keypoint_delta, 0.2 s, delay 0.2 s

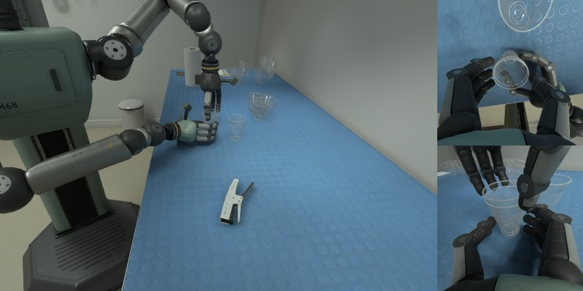R -32 392 788, 69 22 69, 70 0 -71, 48, tips 0 -34 145, 23 32 147, 0 31 147, -23 31 147. L -22 336 801, 1 100 -1, -16 0 -99, 61, tips 0 41 145, 23 -35 147, 0 -37 147, -23 -35 147. Camera 1160, 1 52 86, 100 -2 0

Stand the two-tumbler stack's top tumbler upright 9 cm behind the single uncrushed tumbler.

R500500500503500497497500503t500500500i500500499m500497500r500492500 L500500500499500495501500504t500500500i500508500m500500499r500508500
